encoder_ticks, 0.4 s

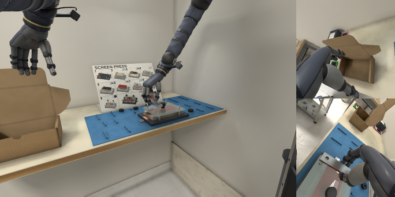R joints 66 67 -128 97 30 5 28, 368 -320 96, 1 0 -100, 60 80 1, 19, tips 15 30 124, 24 64 125, 6 64 125, -10 42 56, -22 42 51. L joints 42 12 -52 89 11 -83 50, 595 30 267, 0 0 -100, -100 0 0, 96, tips 15 12 123, 21 -106 124, 4 -106 125, -13 -107 122, -28 -104 102. Torso joints 945. Camera 82 308 301, 43 -86 -27, -90 -44 -3
2802,2814,587,3154,2389,2100,2366,19,15,30,124,24,64,125,6,64,125,-10,42,56,-22,42,51,2527,2184,1460,3062,2178,1102,2621,96,15,12,123,21,-106,124,4,-106,125,-13,-107,122,-28,-104,102,945

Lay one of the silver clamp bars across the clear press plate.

2773,2799,602,3129,2386,2113,2360,4,17,51,117,23,53,122,6,54,121,-11,42,57,-21,41,51,2527,2184,1460,3062,2179,1103,2621,96,15,12,123,21,-106,124,4,-106,125,-13,-107,122,-28,-104,102,945
